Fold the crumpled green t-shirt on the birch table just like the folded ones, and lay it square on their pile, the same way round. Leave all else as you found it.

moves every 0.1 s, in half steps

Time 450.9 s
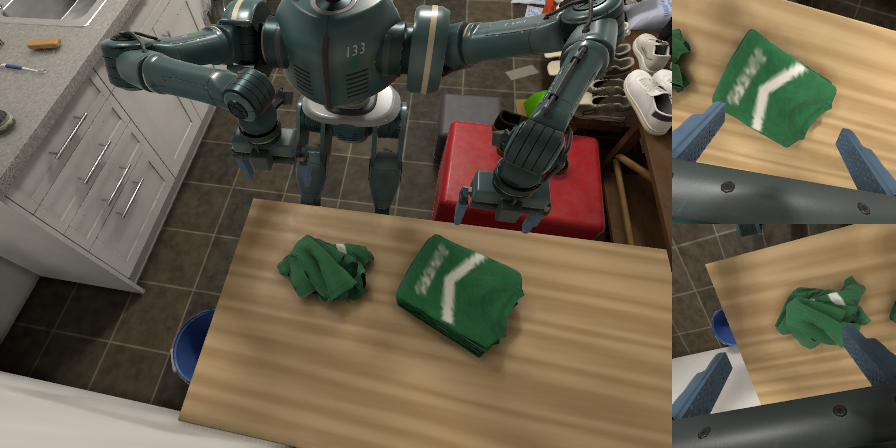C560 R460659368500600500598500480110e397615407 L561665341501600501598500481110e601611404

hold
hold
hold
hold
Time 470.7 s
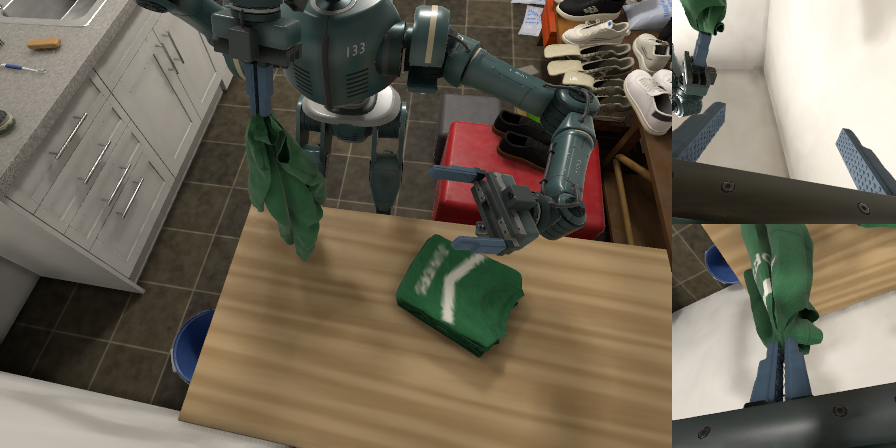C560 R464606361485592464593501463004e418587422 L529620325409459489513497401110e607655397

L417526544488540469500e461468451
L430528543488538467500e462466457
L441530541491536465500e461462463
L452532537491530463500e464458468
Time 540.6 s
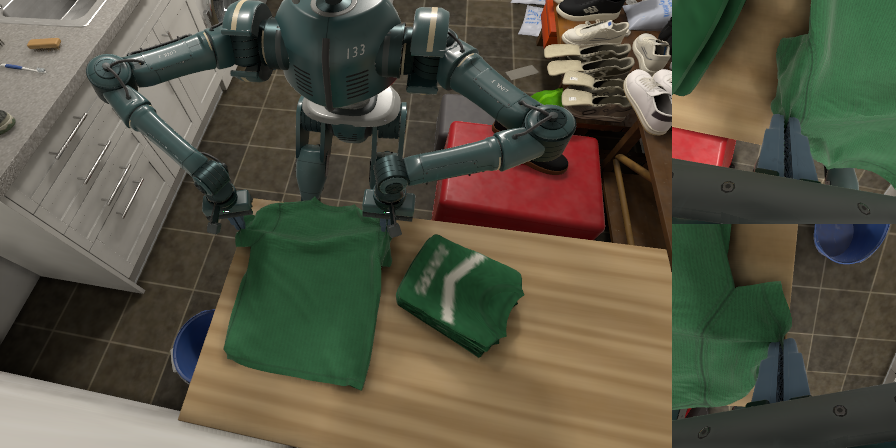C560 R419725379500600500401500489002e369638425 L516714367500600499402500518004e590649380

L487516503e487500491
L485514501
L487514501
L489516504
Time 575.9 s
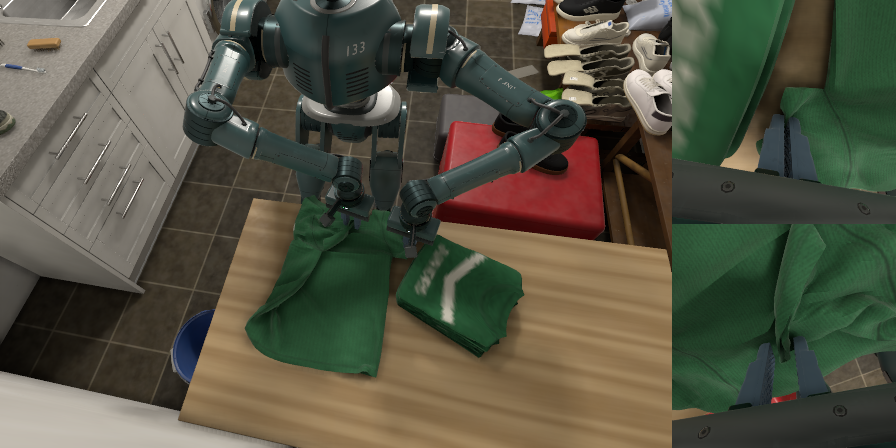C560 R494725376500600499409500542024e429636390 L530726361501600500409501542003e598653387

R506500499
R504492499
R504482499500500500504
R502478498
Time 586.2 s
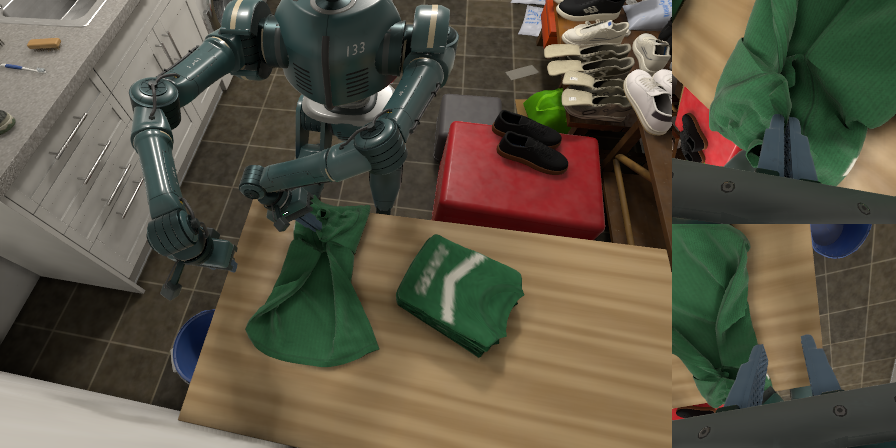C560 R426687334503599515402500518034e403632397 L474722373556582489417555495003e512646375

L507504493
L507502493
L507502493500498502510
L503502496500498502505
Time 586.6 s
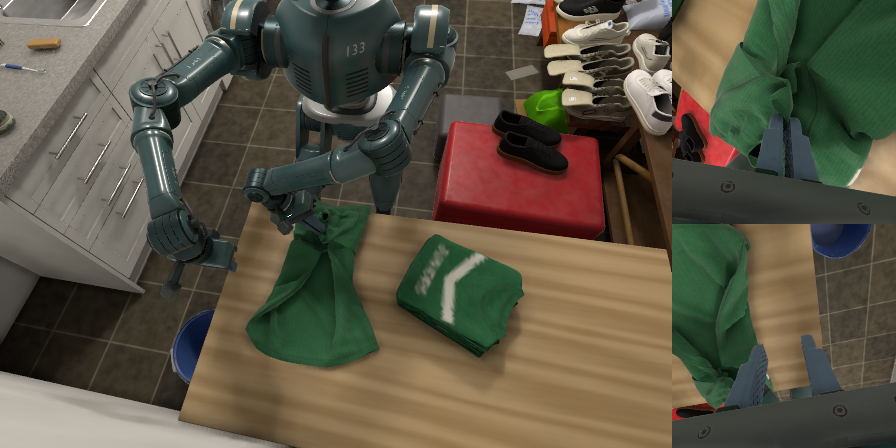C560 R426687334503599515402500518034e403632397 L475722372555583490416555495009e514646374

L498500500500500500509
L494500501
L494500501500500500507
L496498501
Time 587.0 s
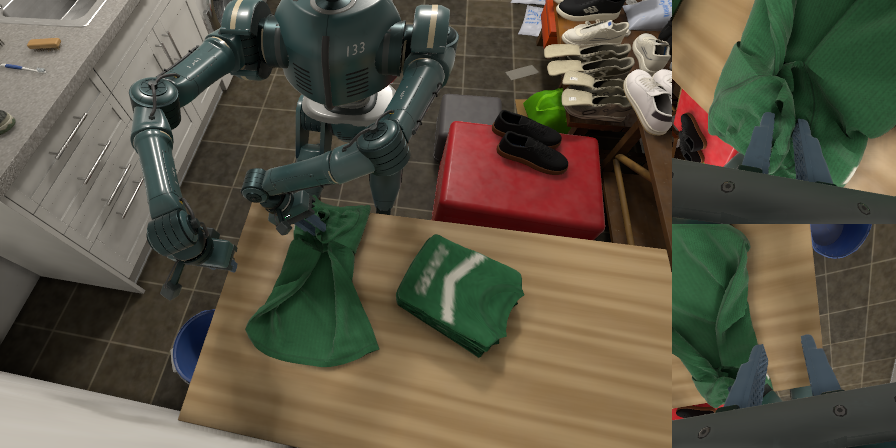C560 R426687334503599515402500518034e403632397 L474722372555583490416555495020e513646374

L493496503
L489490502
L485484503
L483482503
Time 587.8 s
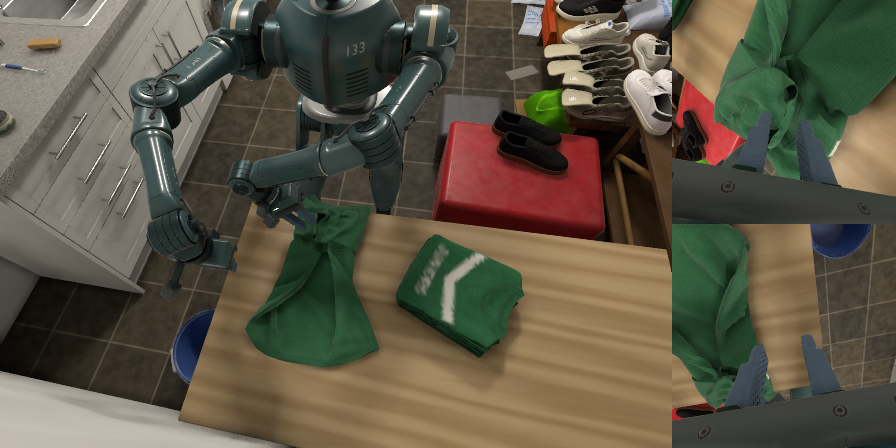C560 R426687334503599515402500518034e403632397 L468716373555583490416555495026e509644376

L510464480
L515460475
L515458475500500500504
L513458476e515464499
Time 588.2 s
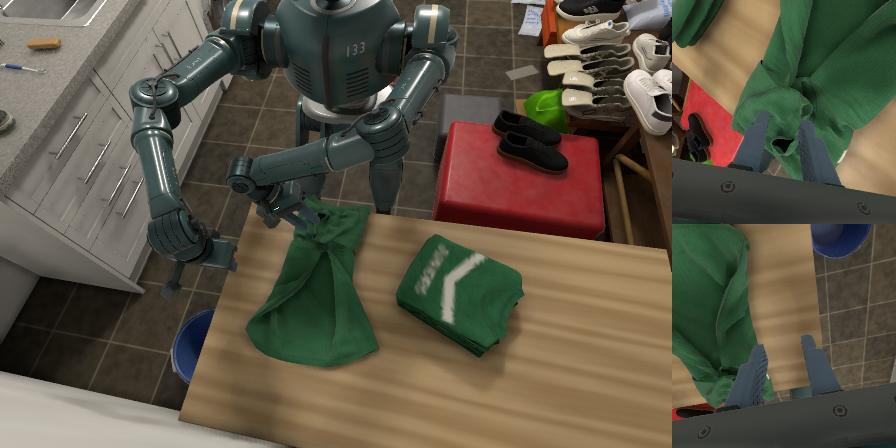C560 R426687334503599515402500518034e403632397 L471706367555583490416555495030e513638375

L516460473e516458501
L526470462505502507500e536462493
L539482451509504514500e561476482
L544484446510506518500e574486478
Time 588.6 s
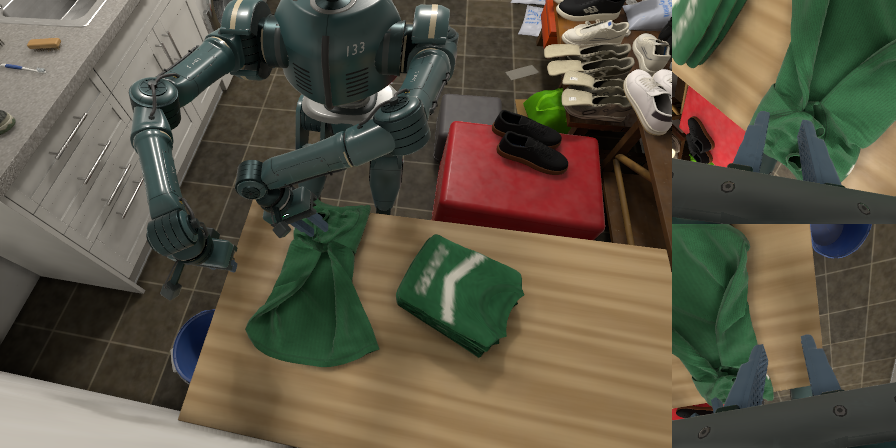C560 R426687334503599515402500518034e403632397 L477700360550586492414550498030e520631373

L543484448510506520503
L541484447509504518500
L541484447509504518500
L544484446509504518500
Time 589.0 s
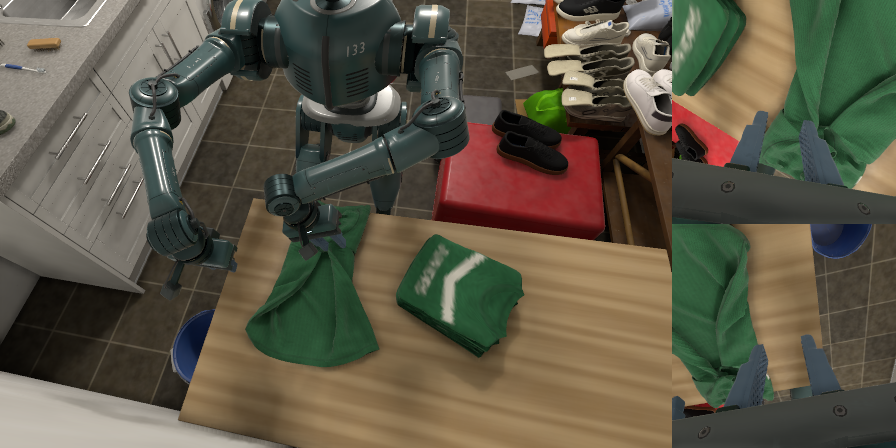C560 R426687334503599515402500518034e403632397 L487696347535594498407535506033e537629370

L543484448509506518500
L541482447510506518500
L541484449510504518500
L543484448509504518500
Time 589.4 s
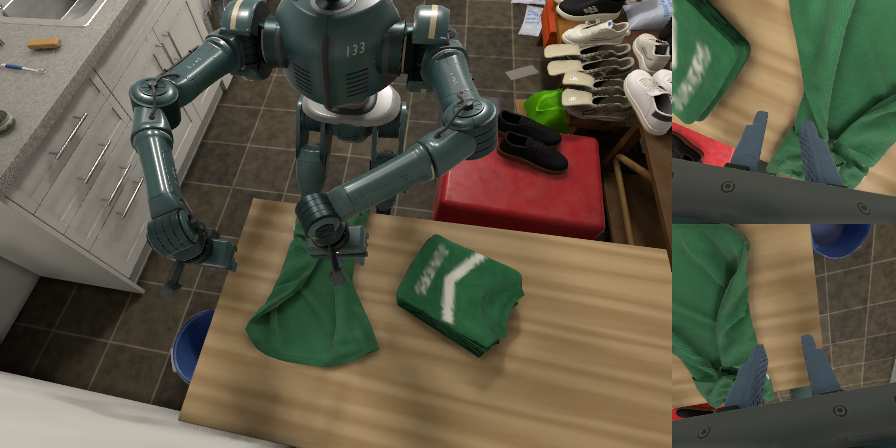C560 R426687334503599515402500518034e403632397 L497693335522598505403521511033e549630369

L541484449509506518503
L541482449510504518500
L543482448510504518500
L543482448509506518500
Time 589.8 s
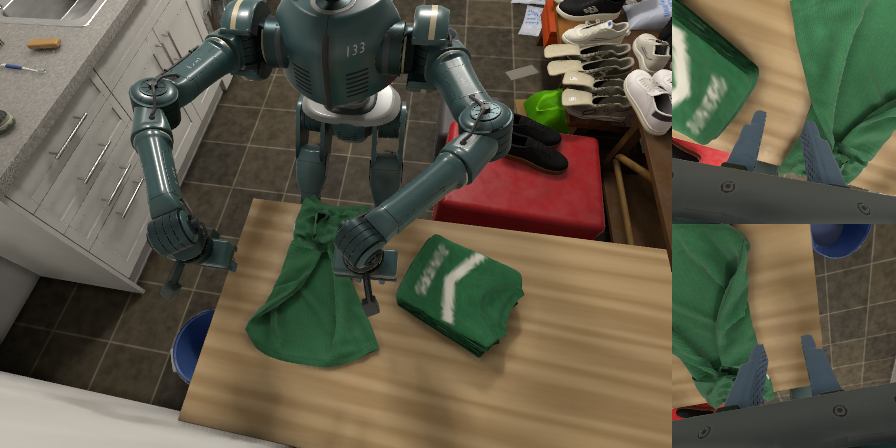C560 R426687334503599515402500518034e403632397 L506689323508599512401506516036e556633369

L540484453509506516500
L524492472506502509500
L506498491
hold
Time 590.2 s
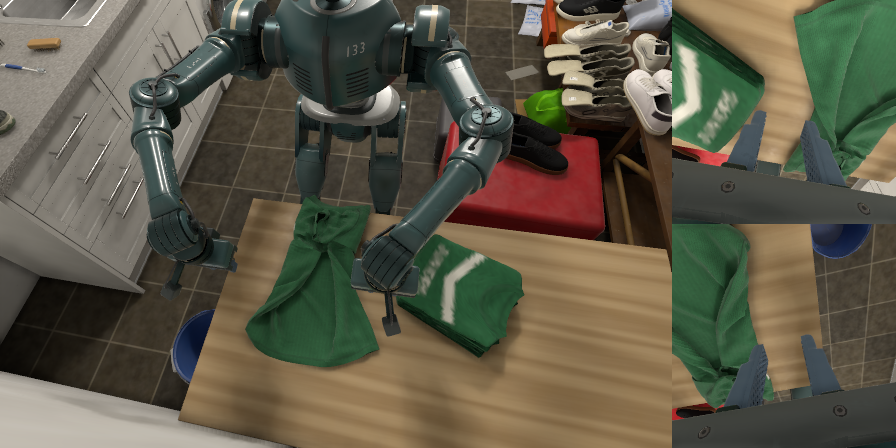C560 R426687334503599515402500518034e403632397 L510687318502599516402499518036e556634369

L498498500498500500500
L500500500
B509501500
L500500500 B524503500
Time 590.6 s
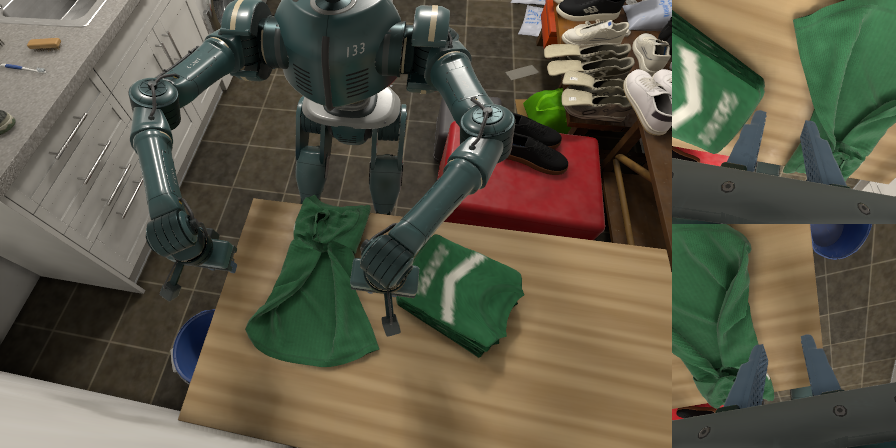C560 R426686332503599515402500518034e403632396 L510686317502599514402499518036e556634368

B538505500
B542505500
B537504500
B522503500
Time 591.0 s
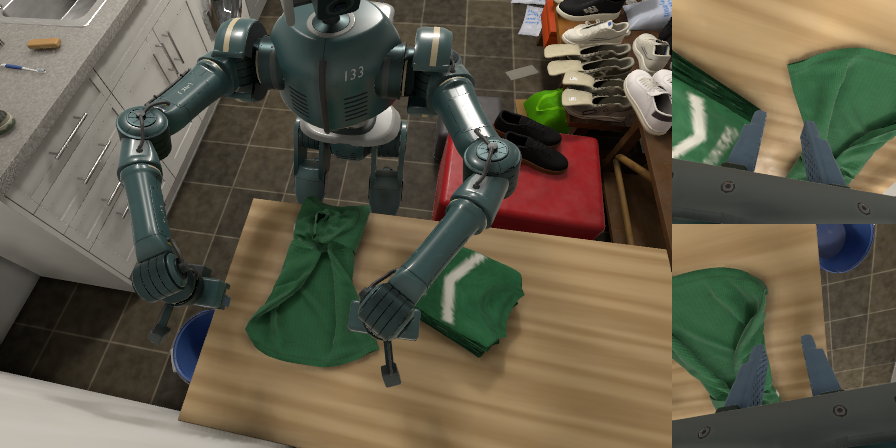C560 R425687314503599516402500518034e402632379 L509687299502599515402499518036e555634351

hold
hold
hold
hold
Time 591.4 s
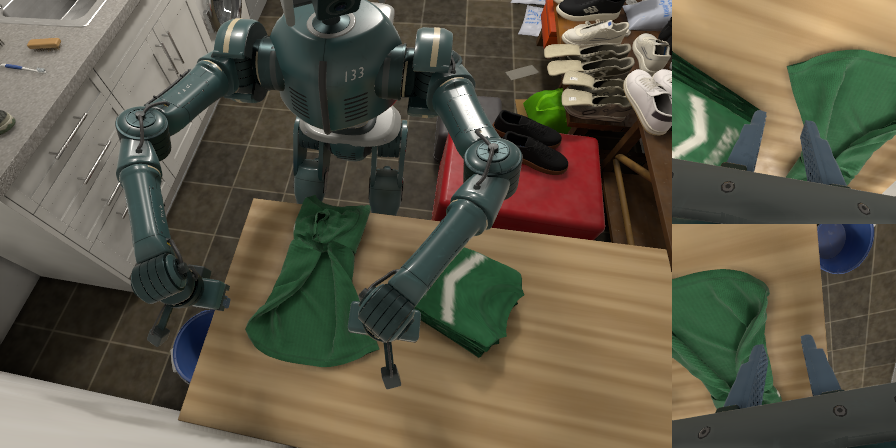C560 R425687314503599515402500518034e402632377 L509687299502599515402499518036e555634349

hold
hold
hold
R505516485485500503503 L488516489485500501500
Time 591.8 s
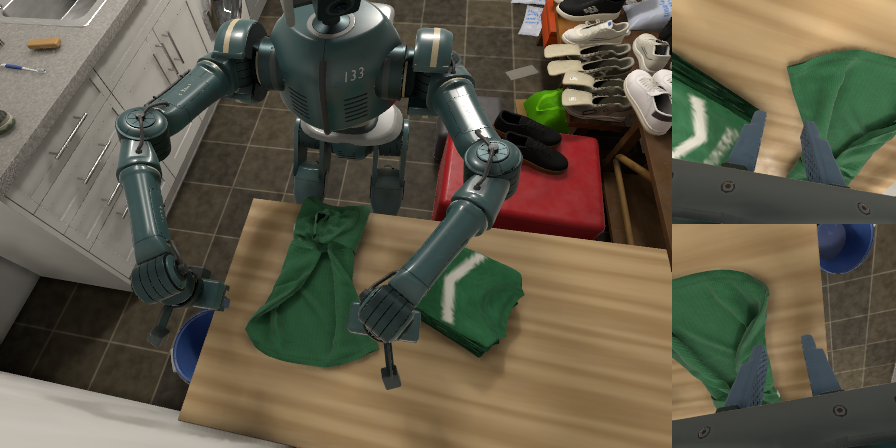C560 R425687314502599514402500518034e402632377 L508687298502599513402500518036e555634349

R510530469473500505500 L478530479473500505500
R511534466468500506500 L474534478468500506500
R511532466468500506500 L474532476468500506500
R511532466468500506500 L474532476468500506500
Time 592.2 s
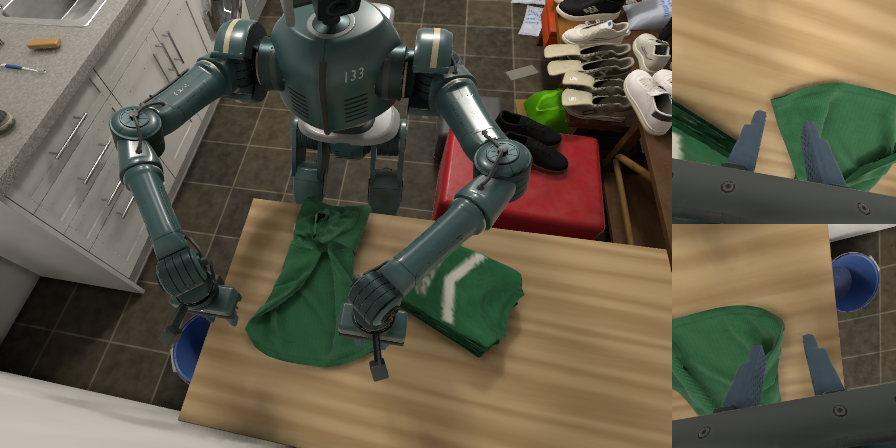C560 R428695306497599490402499518037e398633379 L503695293498599490402500518036e559636350

R511532466466500505500 L474532478468498506500
R513532466466500505500 L474532478466498505500
R510528469469500504500 L476530479469500504500
R506518481481500502500 L484518487483502503500
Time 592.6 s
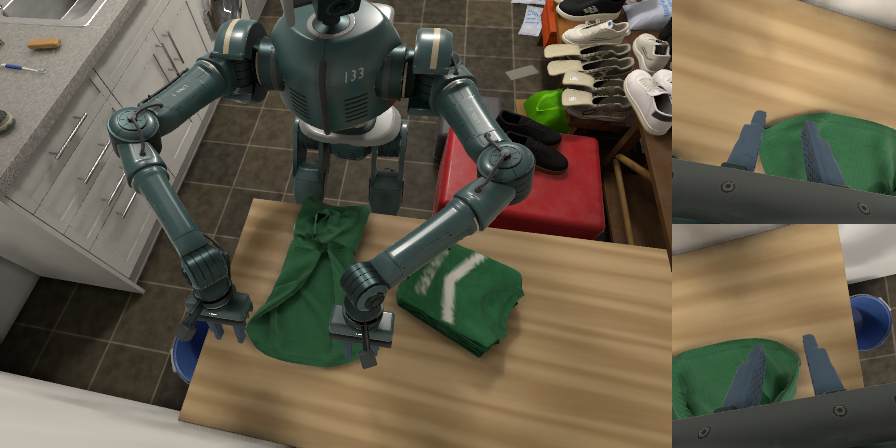C560 R430701299494594467402500518037e395634380 L497702289494594467402501518036e561637350

hold
R502500500 L500498500498500502500
hold
hold
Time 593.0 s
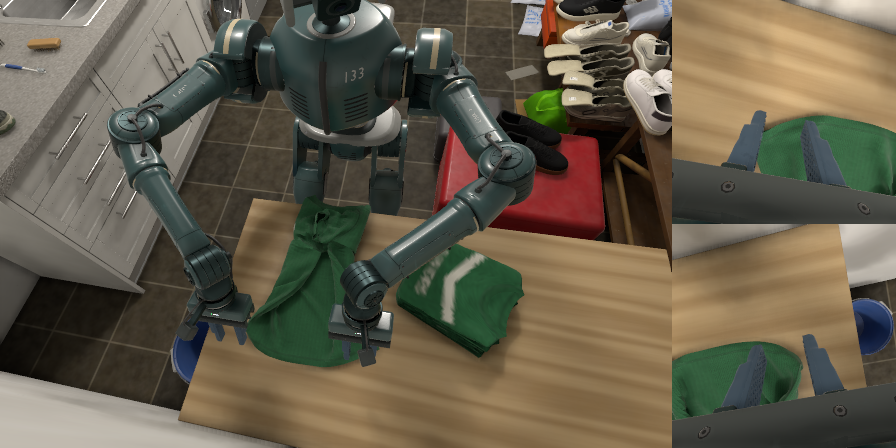C560 R430702299493594466402500518037e395634380 L497702289493594466402500518036e562638350

R500512510505508497500 L505514507508490502500
R502526521509518494500 L511528517514480503500
R503532525514520493500 L512534519514476503500
R503530525514520493500 L512534519514476501500
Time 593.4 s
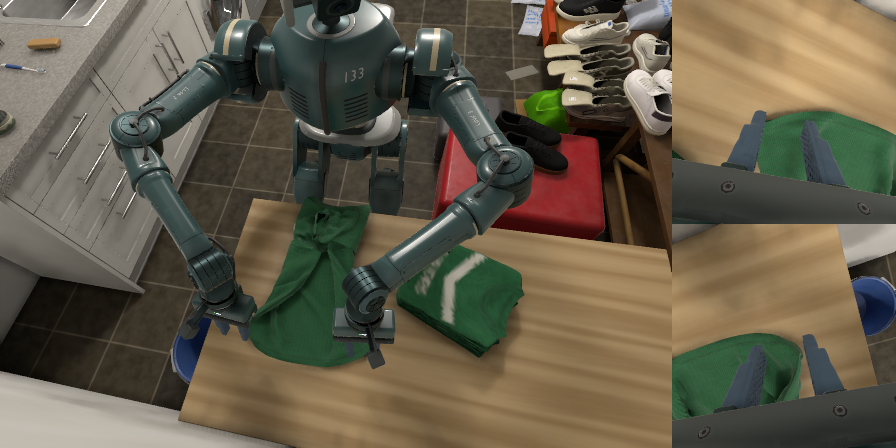C560 R431707303494596474405502530037e395636379 L499707292496596473400497504036e562640350

R503530525512520492500 L510532518514478501500
R503532527512520492500 L510530518514478503500
R503530525511520494500 L510532518514478503500
R505530526513520495500 L510532518514476503500
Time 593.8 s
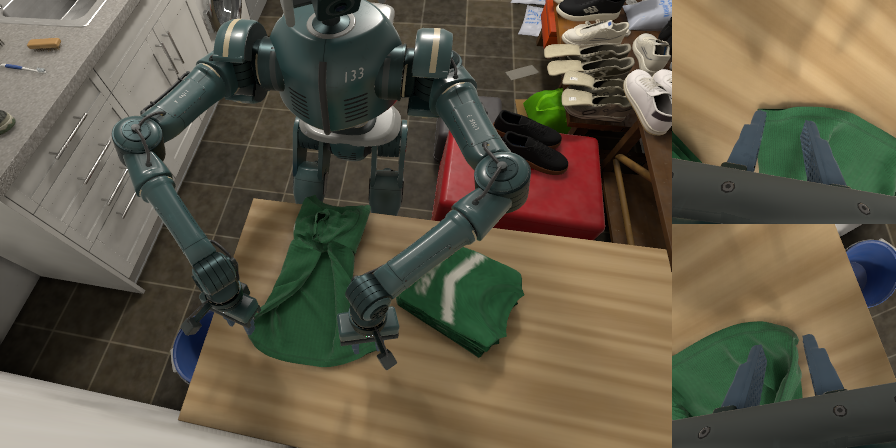C560 R431713308496598482410504543037e395639379 L501713296498598482401496489036e562643349

R505530526514520493500 L510532518516476503500
R503530523512520492500 L511530517514480503500
R501530515507512495500 L506530509508488502500
R499530504 L502530502
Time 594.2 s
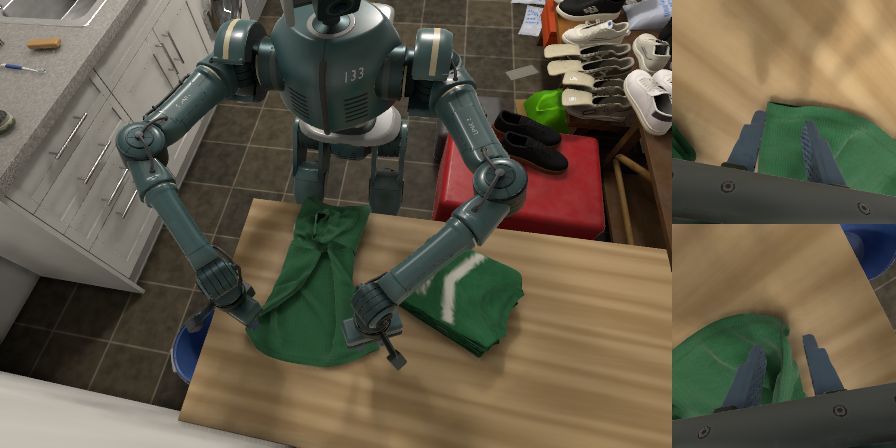C560 R432720313499600491417504555037e395643379 L503721299498600491404496473036e562647349

R500530500 L500530500
R500528500 L500528500
R500516498 L500518500
hold
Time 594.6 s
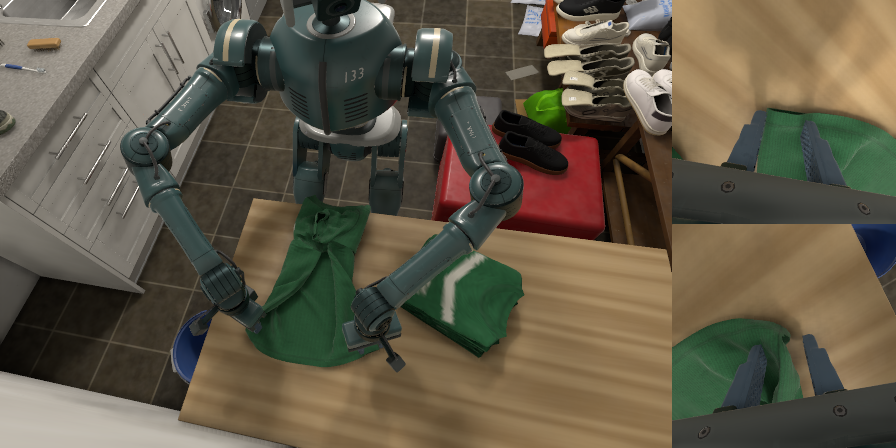C560 R432725313498600491416504555037e396646378 L503726299499600491404496474036e561650349

hold
hold
R500508502 L500506500
R500514502 L500512500
R500516500 L500516500
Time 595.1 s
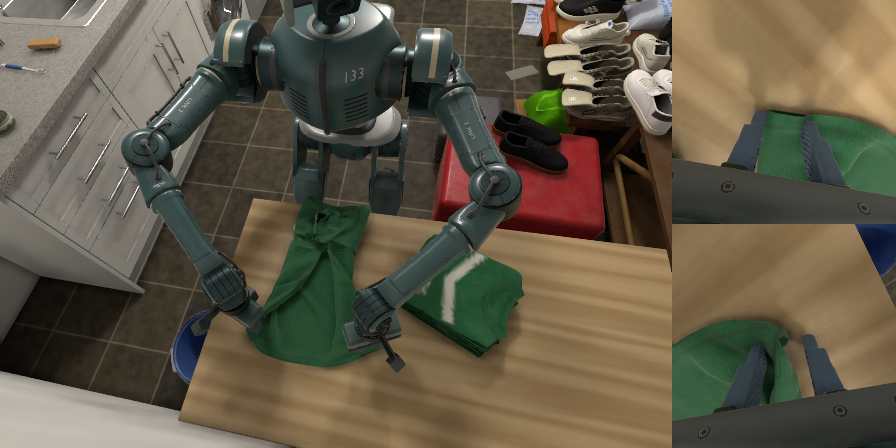C560 R432727313498600491416504555037e396647378 L503728299499600491404496474036e561651349

R500514500 L498514498498500502500
R500508500498502502500
L502502500
R500500500500500500500
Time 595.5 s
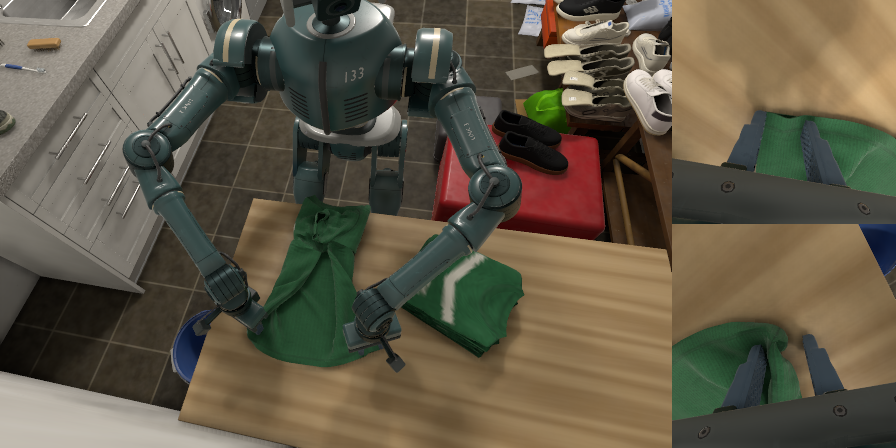C560 R432728313498599490417504555037e396647378 L503729299498599490404495474036e561652349

L500500500
hold
L500500500500500500506
L502498500
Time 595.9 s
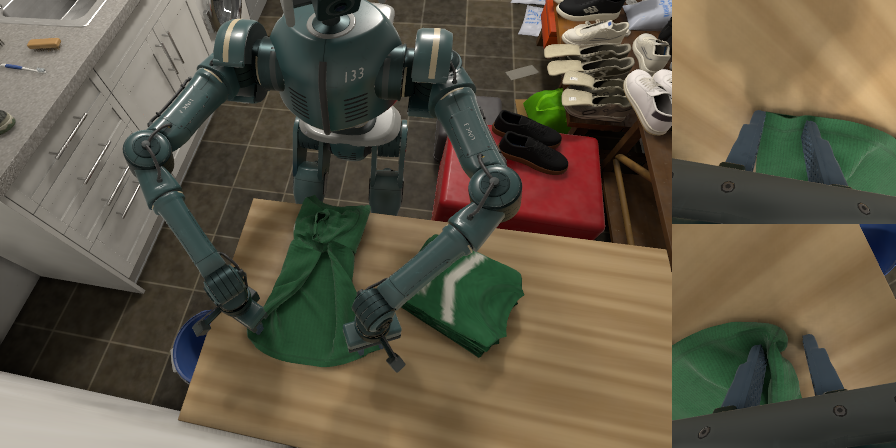C560 R432729313498599490417504555037e396648378 L503729299498599490404495474042e561652349

L506498501500500500509
L506498501
L506498501502500498504
L506496501
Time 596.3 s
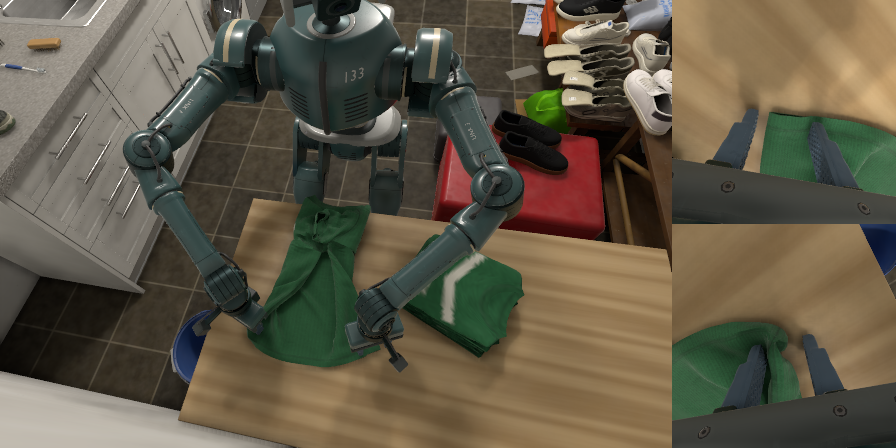C560 R432729313498599490417504555037e396648378 L505729299498600491404496474051e562651349

L506496501500500500500
L504502501
L502508500
L500510500
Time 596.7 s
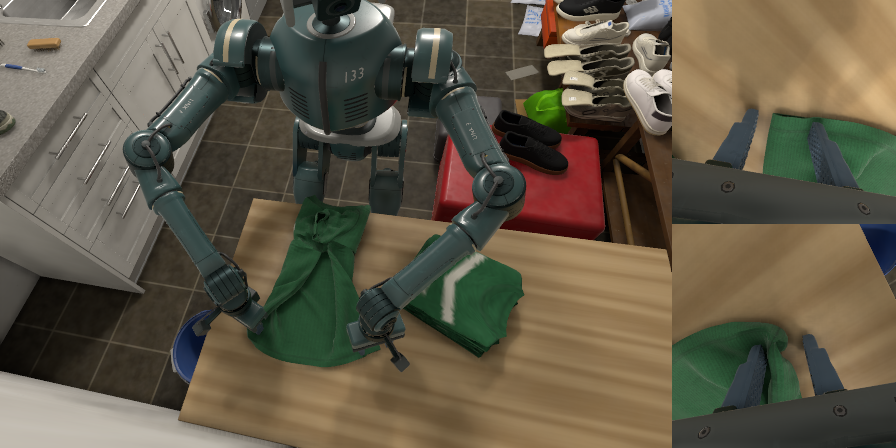C560 R432729313498599490417504555037e396648378 L505729299498600490404496474051e563651349

L500508500
L500506500
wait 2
R500500500500500500494 L500506500500500500494
hold
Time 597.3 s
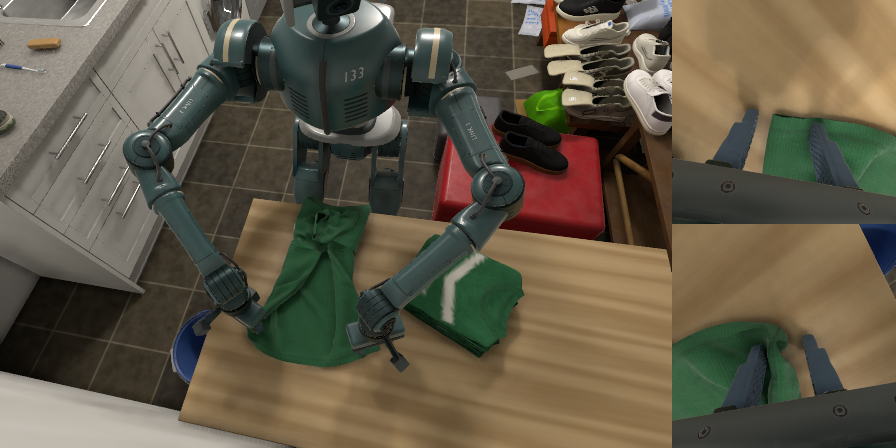C560 R432728313498599490417504555033e396648378 L505729299499600490404496474050e562652349

hold
R498502498
R498502498500500500496 L496506499500500502494
hold
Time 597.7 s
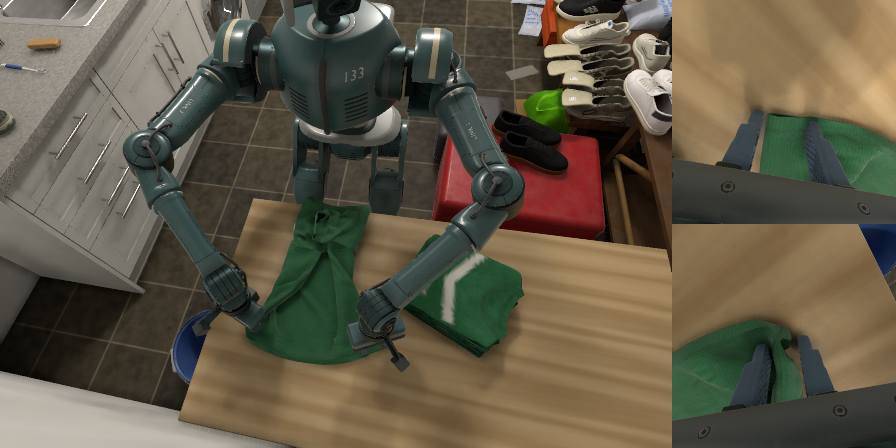C560 R432728313498599490417504555028e396648378 L505730299499600490404496473040e562652349

hold
R500500500500500500496 L496506499500500500490
L496506499500500500490
L498506502500500500503
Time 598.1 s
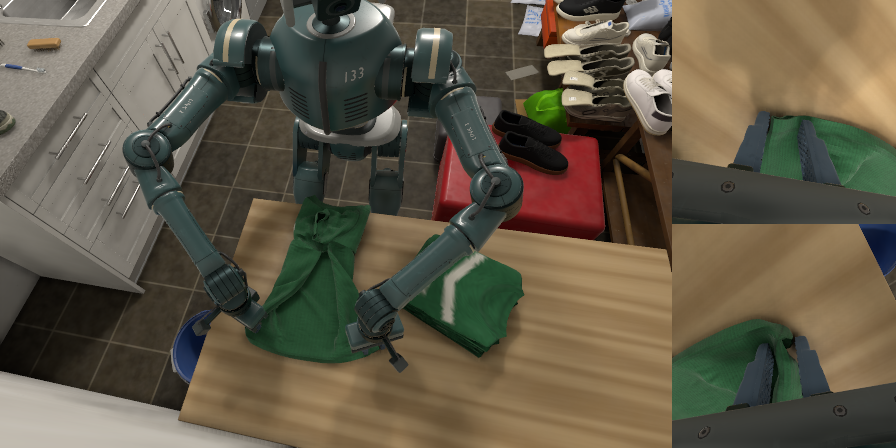C560 R432728313498599490417504555024e396648378 L505730299499600490404496474030e562652349

hold
hold
R500502498500500500495 L500506500500500500491
hold
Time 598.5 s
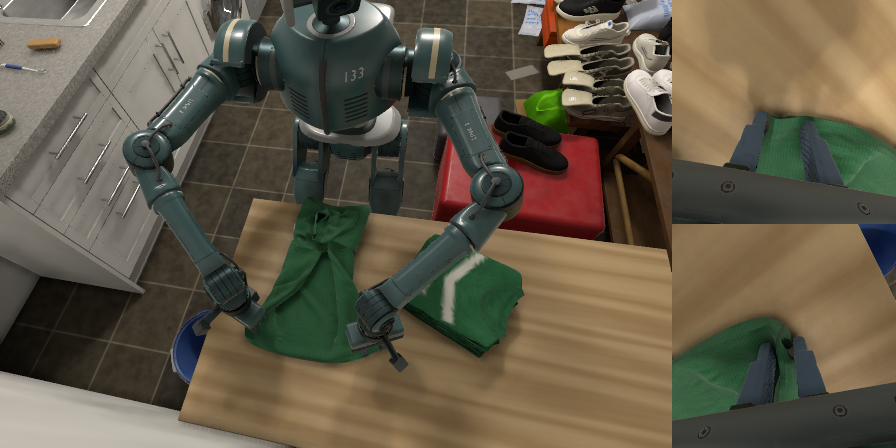C560 R432728313498599490417504555019e396648378 L505730299499599490404496474031e562652349

L500506502502500500495
L500506502502500500503
hold
R500500500500500500496 L500506500500500500492
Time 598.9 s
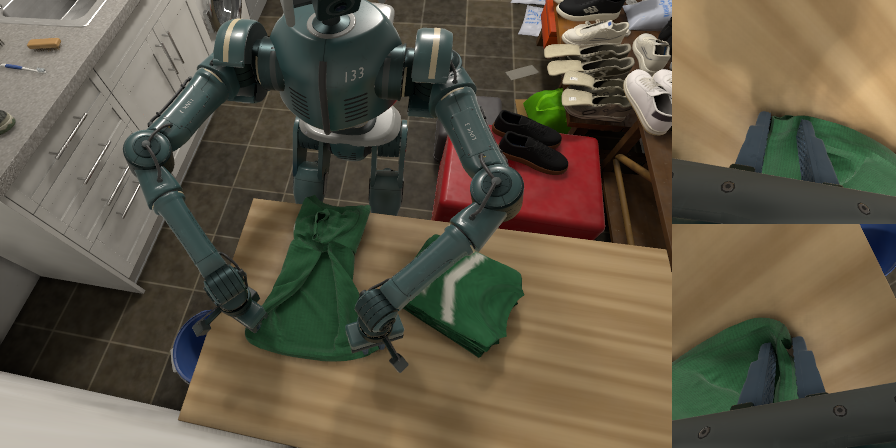C560 R432728313498599490417504555019e396648378 L505730299498600490404495474028e562652349

hold
hold
hold
R498502500502500500496 L502506502500500498496
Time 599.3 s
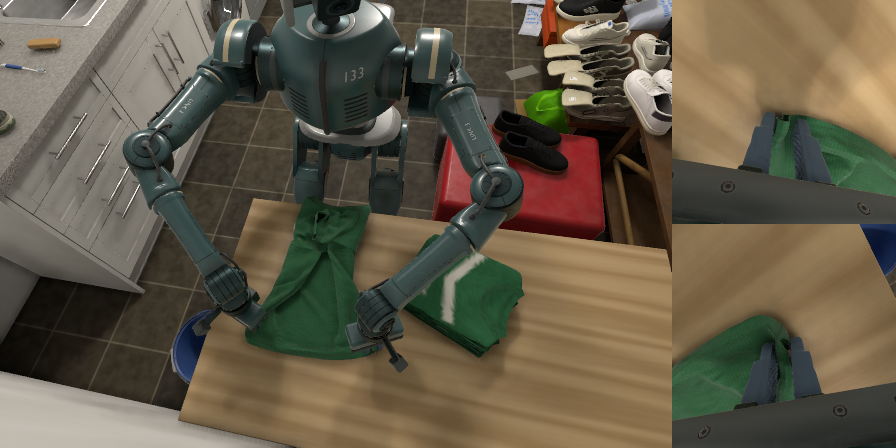C560 R432728313498599490417504555015e396648378 L504730299498599490404495474020e562652349

hold
L500508500
R500500500500500500497 L500508500500500498494
hold
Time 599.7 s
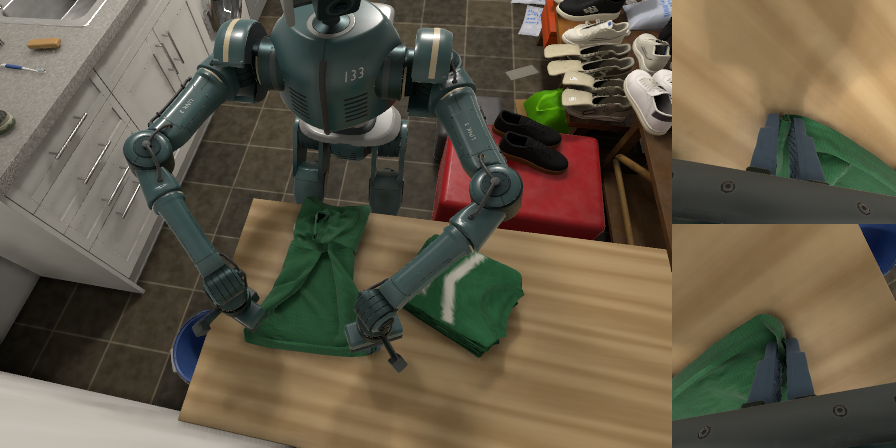C560 R432728313498600490417504555006e396648378 L504729299498599490404495474011e561652349

R500502498500500500503 L502508500
R500502498500500500497 L502508500502500500496
L500508500
L500508500500500498503
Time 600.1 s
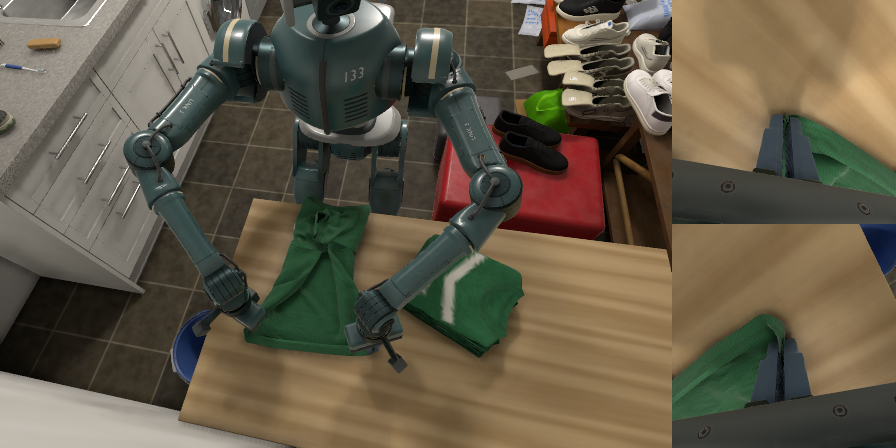C560 R432729313498600490417504555003e396648378 L504729299498599490404495474005e561652349

R500502500500500500504
L502508502500500500497
R500502500500500500497
L502508500500500498504
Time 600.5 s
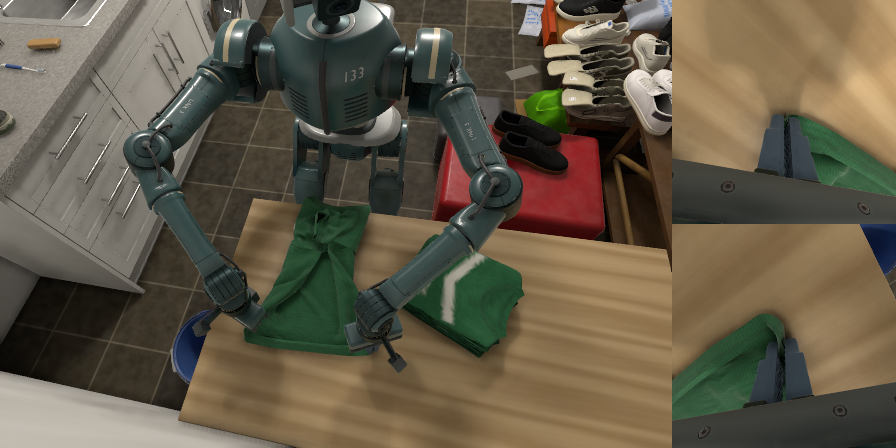C560 R432729313498599490417504555004e396648378 L504729299498599490404495474004e562652349

R498500500500500500503
R498502498500500500495 L500508500500500500495
R500502498
hold
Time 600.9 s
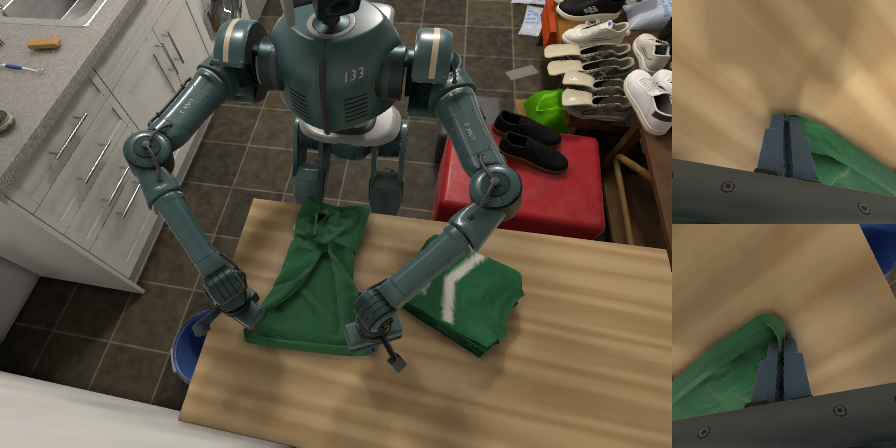C560 R432729313498599490417504555003e396648378 L504729299498599490404495474004e561652349

hold
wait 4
R499492496 L498498498502500498500
R498484491 L495488493e488488498
R499480487 L492480490
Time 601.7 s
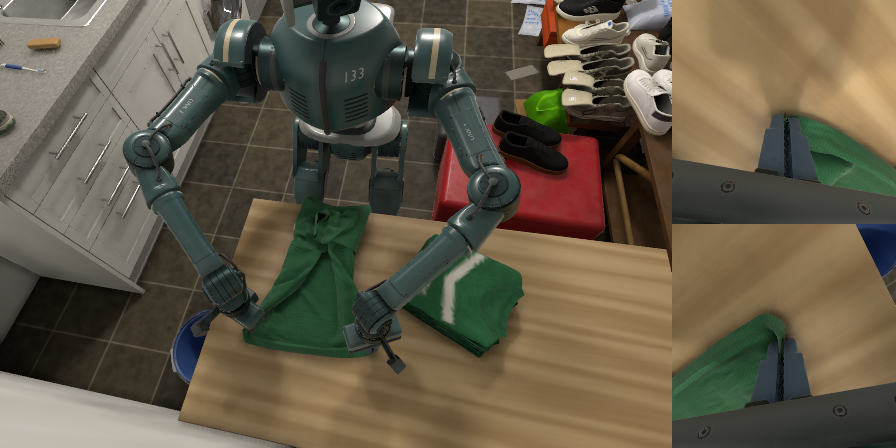C560 R432727312498599490417504555003e396647378 L503729299498600491404496474003e560651349

R500482488500498500500 L494478491500502500500
R499488485498492502500 L495486487496510499500
R498494481493486505500 L491494482492516498500
R498498479489484506500 L490498480488518498500
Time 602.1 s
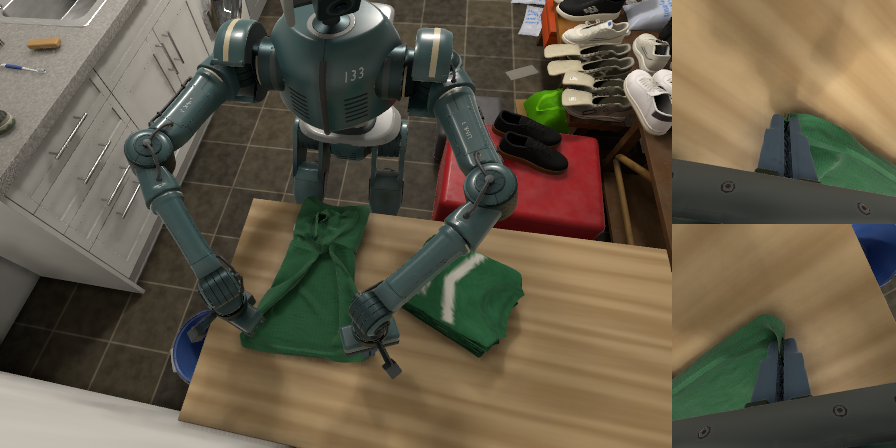C560 R431724308497599488414504550003e398646377 L502725295498599488402496480003e558649348

R498500479489484504500 L492500480488518498500
R498500479491484504500 L494500480488518498500
R497500477491486504500 L494500480488518498500
R497500477489486506500e507496495 L491498482490518500500
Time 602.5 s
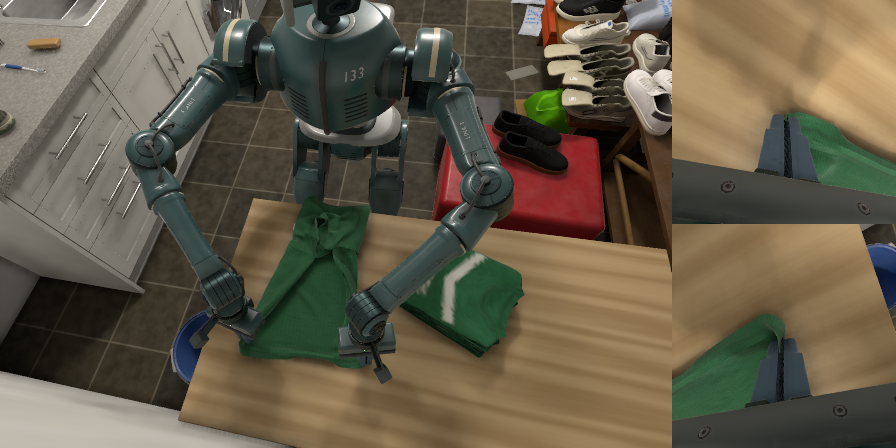C560 R431724304496598480408504540003e398647377 L500725291498598479400497494003e557649348

R498498479489484506500e502494500 L490498482490518500500
R500498480489484504500e502496498 L492498480488518498500
R498500481491486504500e502500498 L493498482488516498500
R499500487495490503500 L496500491494510499500
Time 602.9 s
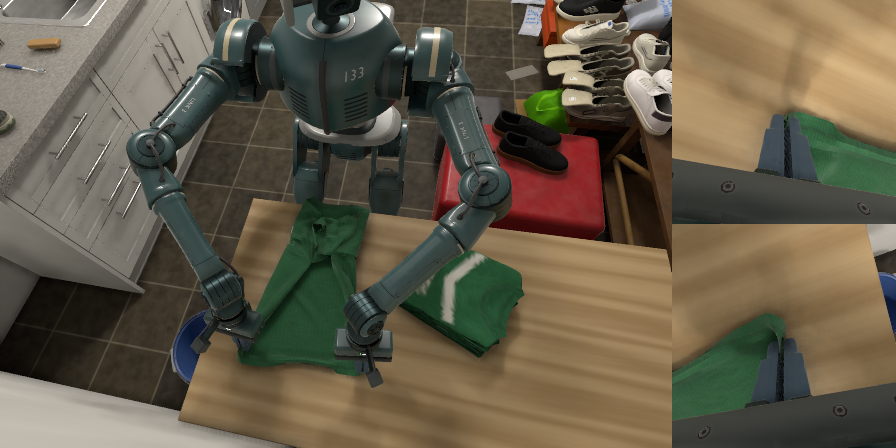C560 R430724299495596472404503529003e399646376 L498724287496596472400498508003e556649348

L498502498
hold
L500500500
hold
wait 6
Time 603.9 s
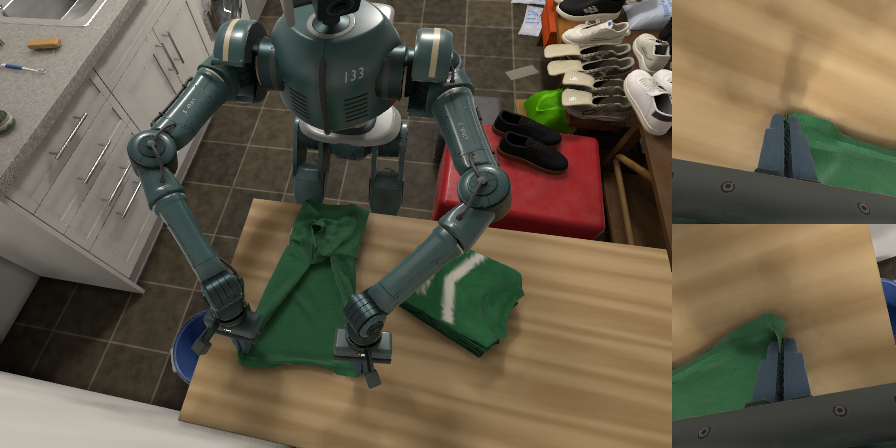C560 R430724299495596471404503527003e399646376 L498725286495596472400498509003e556650348

R502490502498500502500
R504480503497500505500
R508478502498500508500
R516482499499500506500
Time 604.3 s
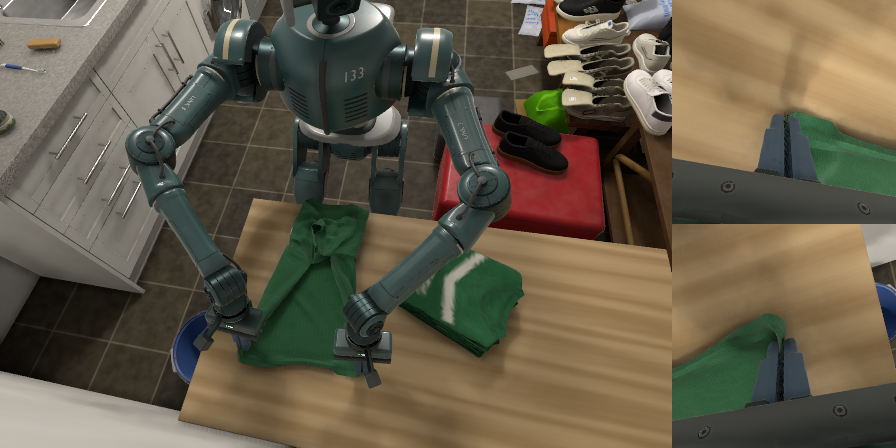C560 R432720299491595470404500527003e400643376 L498725286495596472400498509003e556650348

R521484498499500506500
R523486499499500506500
R527488497497498505500
R529492498497498505500
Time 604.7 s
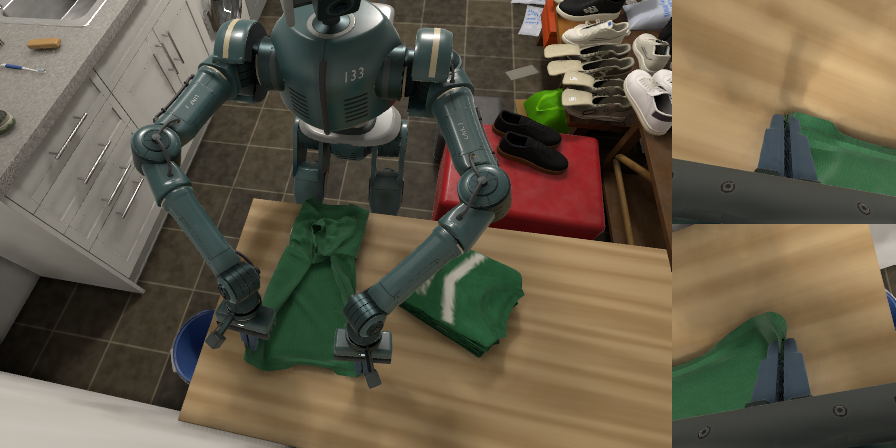C560 R437717298487594468404496527003e404641375 L498725286495596472400498509003e556650348

R533494499498498508500
R533498499498500508500
R533502499499500506500
R533504499499500506500
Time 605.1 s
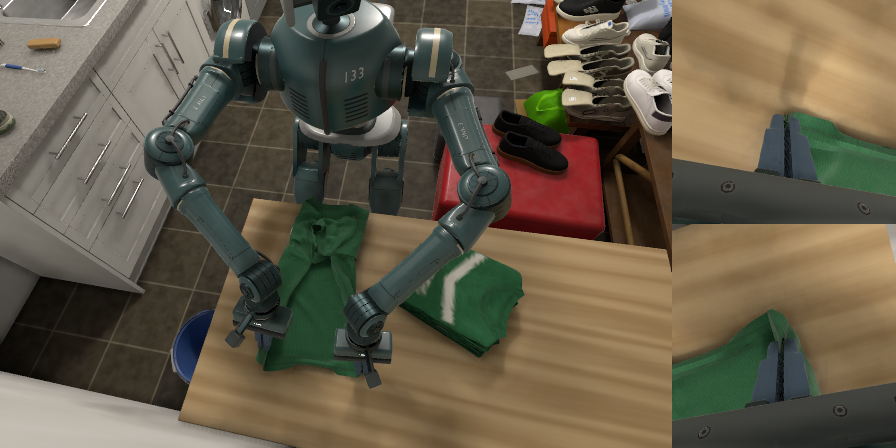C560 R444717298482593467404491527003e410641373 L498725286495596472400498509003e556650348

R533508499499498506500
R531512498499498506500
R529514498499500506500
R527514499499500506500
